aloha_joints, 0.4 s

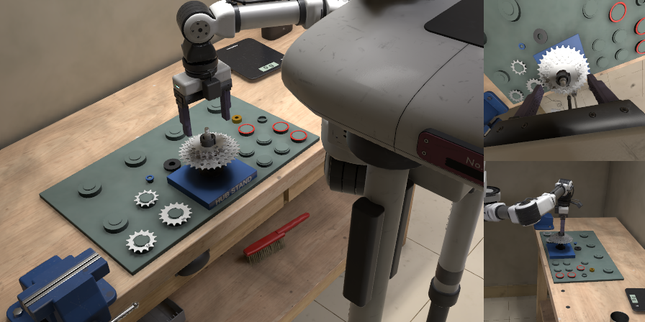R joints 65 104 -76 123 110 -93 71, 625 -4 171, 0 1 -100, -18 -98 -1, 85. Torso joints 662. Base. Camera -149 628 840, 57 -54 -62, -71 -70 -6
[1.134, 1.821, -1.328, 2.142, 1.915, -1.626, 1.232, 0.77, 0.662, 0.000, 0.000, 0.000]

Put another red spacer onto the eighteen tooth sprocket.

[1.230, 1.788, -1.346, 2.034, 1.871, -1.664, 0.988, 0.47, 0.662, 0.000, 0.000, 0.000]
